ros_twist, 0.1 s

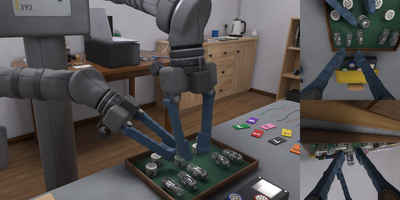R 630 201 42, 60 62 -50, -72 70 0, 29. L 726 195 92, 17 5 -98, -4 100 4, 25. Camera 1081 -72 346, -85 41 -34, 43 90 1

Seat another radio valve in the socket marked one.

right_twist: {linear: {x: -0.127, y: 0.074, z: 0.096}, angular: {x: 0.06, y: -0.04, z: -0.21}}
right_gripper: {position: 0.029}
left_twist: {linear: {x: 0.007, y: 0.000, z: -0.050}, angular: {x: -0.05, y: -0.11, z: 0.04}}
left_gripper: {position: 0.025}
